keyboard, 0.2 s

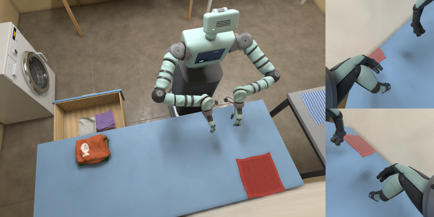R 327 1225 444, 15 98 -11, 22 -14 -97, 39, tips 12 13 105, 18 65 106, 4 66 105. L 483 1225 484, -9 98 -17, -22 15 96, 40, tips 13 -13 104, 18 -66 105, 3 -66 105. Base. Camera 2147, 0 90 43, 100 0 0

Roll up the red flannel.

R> x1 B 26 49 0.0
